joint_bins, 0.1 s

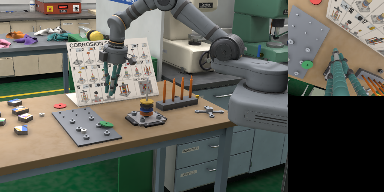R joints 16 -12 48 78 -14 54 -53, 693 -79 894, 13 -1 -99, 56 -82 8, 18. Torso joints 754. Camera -2 1298 1401, 35 -88 -32, -93 -37 3

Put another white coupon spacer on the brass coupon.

130 126 113 145 127 130 128 23 128
